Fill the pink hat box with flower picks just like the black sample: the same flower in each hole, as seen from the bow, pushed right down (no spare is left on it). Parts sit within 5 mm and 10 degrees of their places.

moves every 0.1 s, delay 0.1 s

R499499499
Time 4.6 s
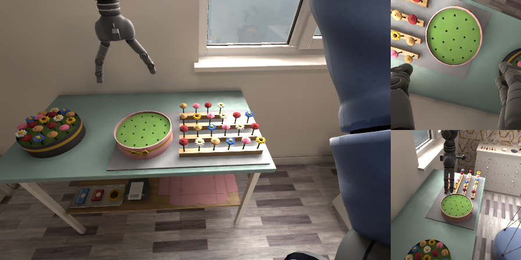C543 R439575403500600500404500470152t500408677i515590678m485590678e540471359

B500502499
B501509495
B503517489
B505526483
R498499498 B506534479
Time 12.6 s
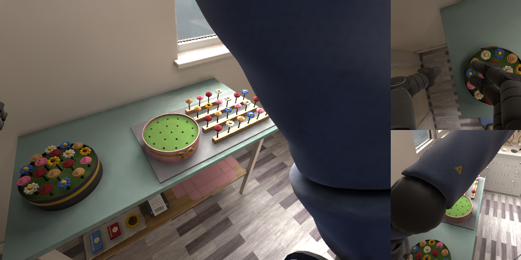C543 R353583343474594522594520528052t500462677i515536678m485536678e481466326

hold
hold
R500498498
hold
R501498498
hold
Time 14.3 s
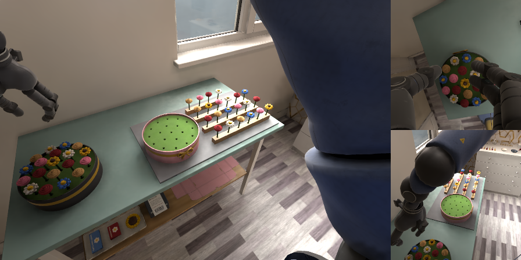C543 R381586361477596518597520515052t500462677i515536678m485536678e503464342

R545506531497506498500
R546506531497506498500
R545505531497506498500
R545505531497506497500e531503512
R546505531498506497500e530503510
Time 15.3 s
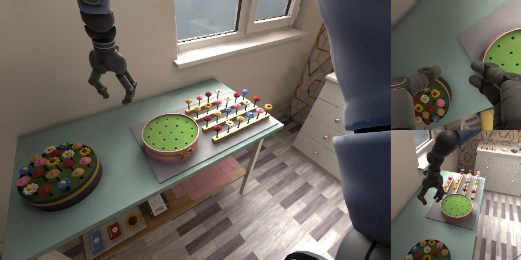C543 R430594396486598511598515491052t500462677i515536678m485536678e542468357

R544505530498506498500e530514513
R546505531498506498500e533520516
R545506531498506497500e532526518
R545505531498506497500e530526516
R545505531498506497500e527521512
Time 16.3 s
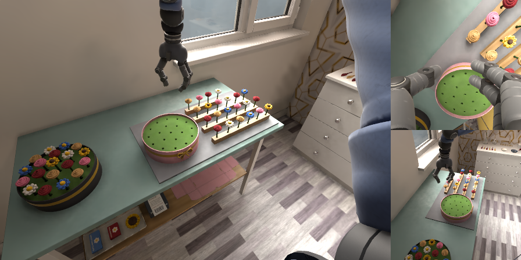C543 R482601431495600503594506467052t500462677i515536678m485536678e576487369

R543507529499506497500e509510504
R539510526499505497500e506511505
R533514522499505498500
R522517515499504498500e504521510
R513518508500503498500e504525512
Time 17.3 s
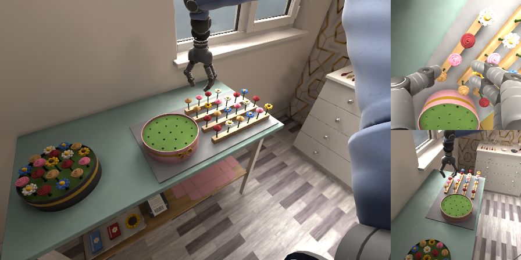C543 R505612447500600500590500457052t500462677i515536678m485536678e582497373

hold
R498499499
R498498499
hold
hold
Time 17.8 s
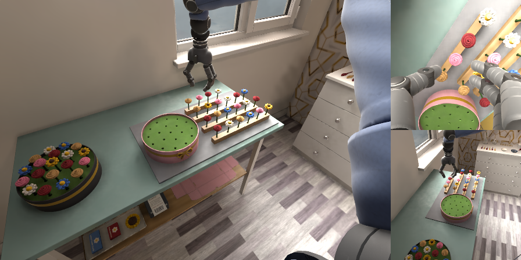C543 R505612447500600500590500457052t500462677i515536678m485536678e581497373

hold
R499508500
R498518501
R499523501
R499519501
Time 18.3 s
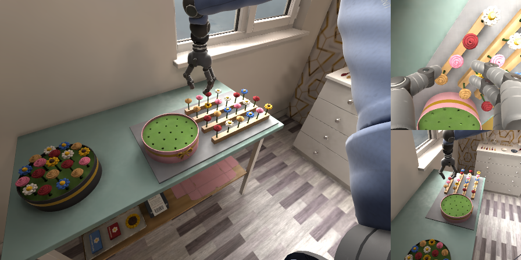C543 R504618448500600500590500457052t500462677i515536678m485536678e581500375

R499510500
hold
hold
hold
R499509499t500504500i500496500m500496500
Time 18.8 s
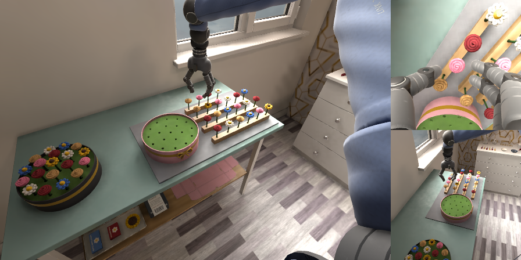C543 R504621448500600500590500457052t500462677i515536678m485536678e581502375

R499519499t500512500i500488500m500488500
R500517499t500512500i500488500m500488500
R500506499t500501500i500499500m500499500
Rt500506498i500495498m500495498
Rt500514496i500489497m500489497
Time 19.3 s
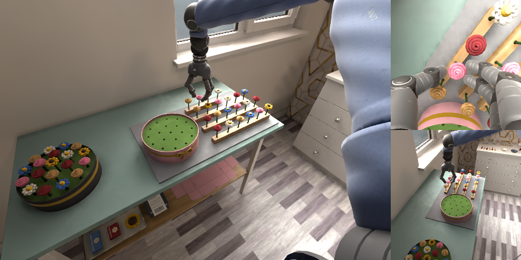C543 R504627448500600500590500457034t500471677i515528678m485528678e581506377

Rt500523492i500482495m500482495
R499497499i500484495m500484495
R499487499t500519493m500484495
R499473498m500485495
R498459496t500518494i500486496e496479492
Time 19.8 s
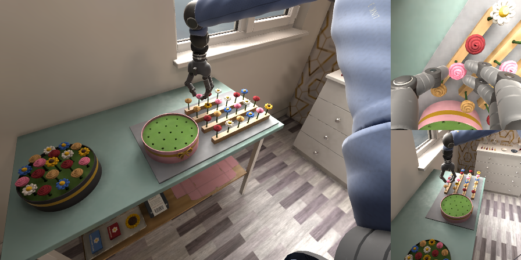C543 R504622448500600500590500457026t500476676i515524677m485524677e581503376

R495450493t500517494m500486496
R486452483
R479462472t500516494i500487496m500487496
R471477464
R467488458t500515494i500488496
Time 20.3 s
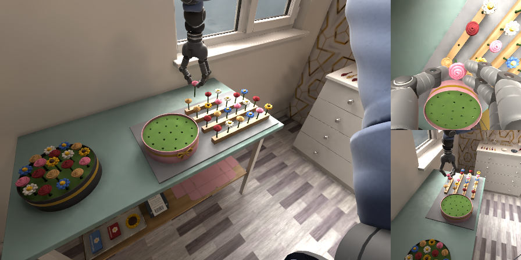C543 R498603440500600501590501457026t500476676i515524677m485524677e581492371

R465496456m500488496
R464498455t500514495e489496500
R465499455e486496501
R465498455e485498502
R465499456e484500503
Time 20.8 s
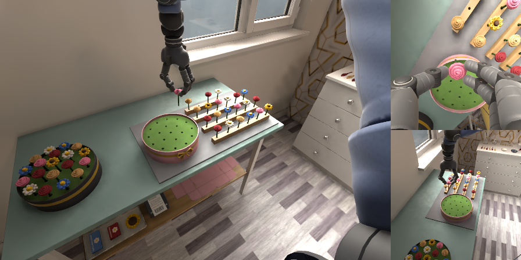C543 R480601417500600501590500456026t500476676i515524677m485524677e576488370

R465499455e481500502
R465499455e480500502
R465499455e478500502
R466499457e477500503
R468500459e477501503
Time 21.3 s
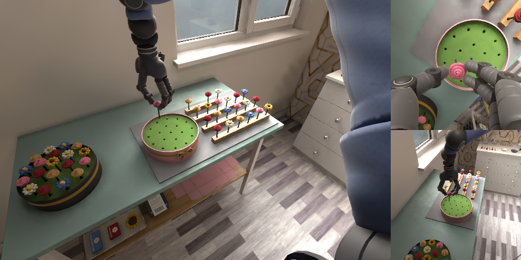C543 R461601394500600501590500456026t500476676i515524677m485524677e565486370

R475503468e482503503
R483505478e488505503
R492503489
hold
hold
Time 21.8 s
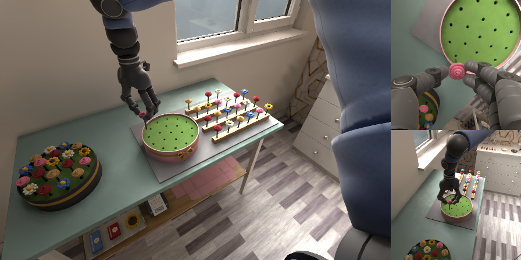C543 R452603382500600500590500456026t500476676i515524677m485524677e556486371

hold
R499509499
R500518500
R500521500
R500518499
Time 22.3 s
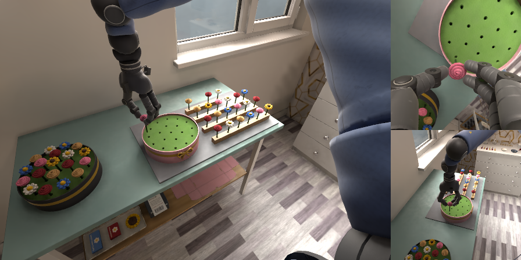C543 R452608382500600500590500457026t500476676i515524677m485524677e556489372

R500516498
R500515498
R499517499
R498520500e496512506
R498521500e496512506
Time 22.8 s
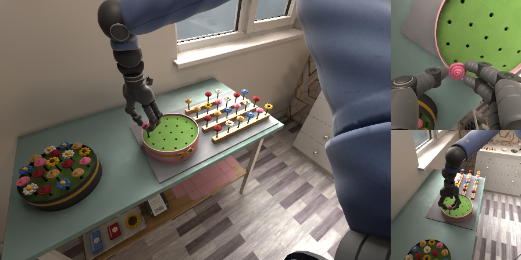C543 R452618382500600500590500457026t500476676i515524677m485524677e555495375

R498517500
R499510500
R499503499
hold
hold
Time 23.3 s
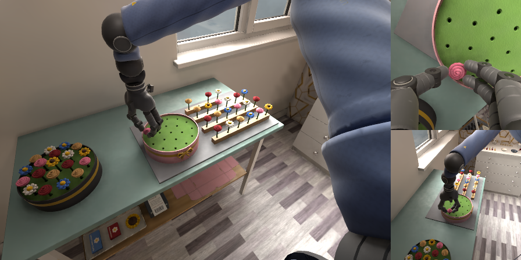C543 R452625382500600500590499457026t500475676i515524677m485524677e553499377

R499499499t500511496i500491498m500491498
Rt500504499i500497499m500497499
R499498499t500499500i500501500m500501500
R499496499t500498500i500502500m500502500
R500486499t500497500i500503500m500503500
R502476501t500496500i500504500m500504500
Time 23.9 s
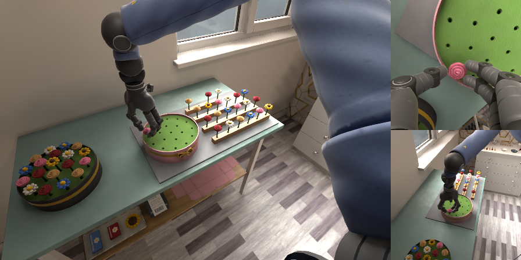C543 R452624382500600500590500457031t500473676i515526678m485526677e553498377

R510473513500499500500t500490500i500510500m500511500
R519479527500497500500m500509500
R526489538500495500500e522496497
R529497544500493500500t500497500e521499498
R530501544500493500500e519503500
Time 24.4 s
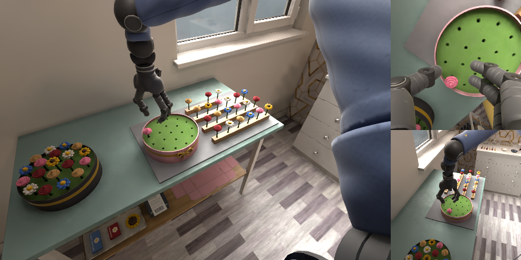C543 R461614395500600500592500462050t500463676i515536678m485536678e561493374

R531501544501493499500
R531500545501493499500
R531500545501493500500
R531501544501494500500
R531502544501494499500e506504501
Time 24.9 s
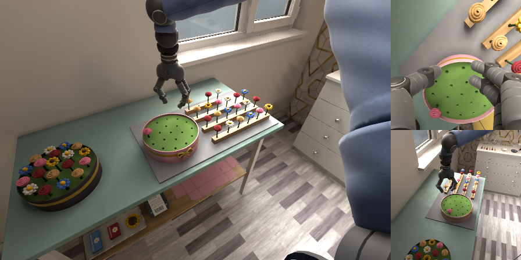C543 R477615420499600499597500474052t500462676i515536678m485536678e571495374

R529504543501493499500e503505502
R526506538501494500500e502507503
R518511526501495500500e501511505
R510514514e502518508
R503510505501498499500e501516507
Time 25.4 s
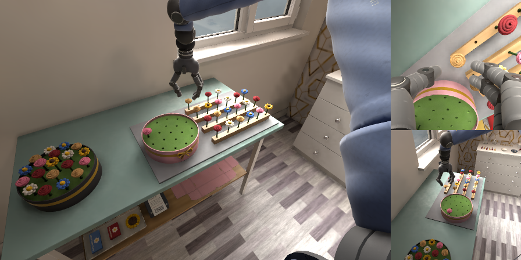C543 R490620439500600499599500485052t500462676i515536678m485536678e573497375

hold
R499498498501500500500
hold
R499500499t500504500i500497500m500497500
R498510500t500512500i500489500m500489500
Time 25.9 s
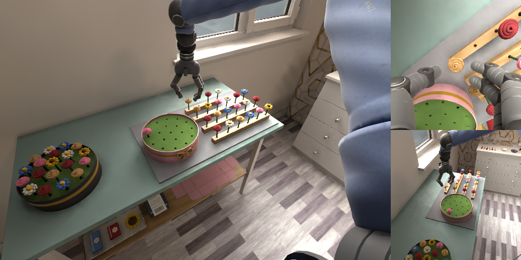C543 R491622440500600500599500485052t500462676i515536678m485536678e574501376

R497518501
R498515501t500510500i500489500m500489500
R499506499t500505499i500497500m500497500
Rt500511496i500492498m500492498
Rt500519493i500487496m500488496
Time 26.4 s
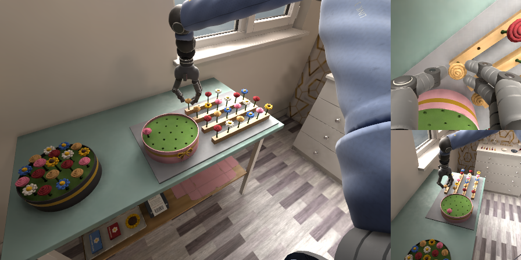C543 R490628441500600500599500485029t500474676i515525678m485525678e573504378

Rt500518493i500486495m500486495
R499497499i500485495m500486495
R499487499m500486496
R499474499t500516494
R498459497
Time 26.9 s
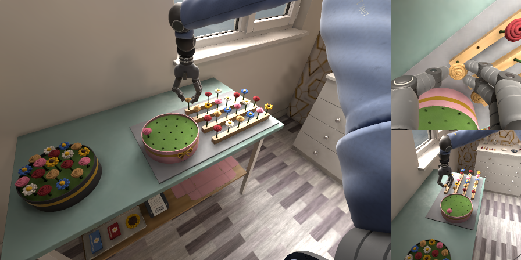C543 R490625441500600500599500485026t500477675i515525677m485524677e574503377

R495450493i500486496m500487496
R486452483t500515495e492475489
R477462472
R469476464
R465489459
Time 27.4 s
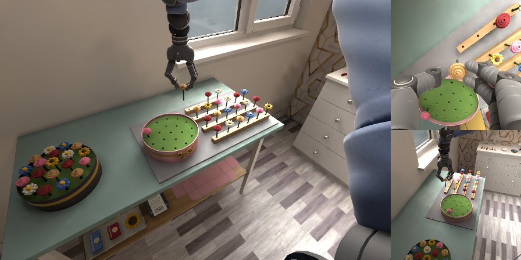C543 R484603432500600501599500485026t500476676i515525678m485524677e573491372

R463496457t500514495i500487496m500489496
R463498456i500488496
R464498455e481497501
R464498456m500489497e479497500
R463498457e478499501
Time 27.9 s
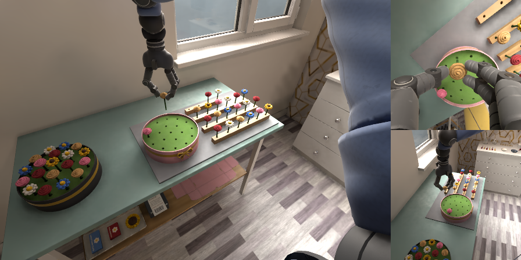C543 R465602410500600501599500485026t500476676i515525677m485524677e565488371

R466501460e478502502
R474503469
R483505479
R491503489
R497501496
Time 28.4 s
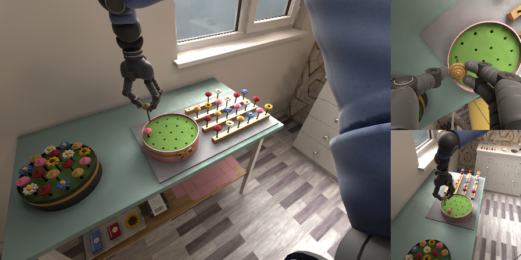C543 R451603394500600501599500485026t500476676i515525678m485524678e555487371

hold
hold
R499509498
R499518498
R499521499t500513496
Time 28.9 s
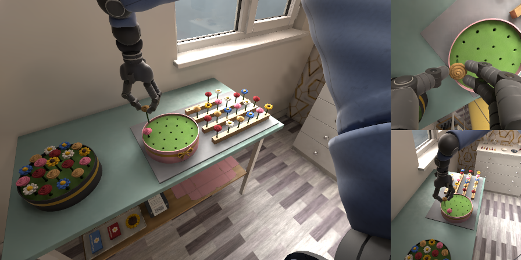C543 R451607394500600500599500485026t500476676i515525678m485524678e554489372

R499517499
R500516498
R500515498
R500517499i500489497m500490497
R500520499t500513496e497512506
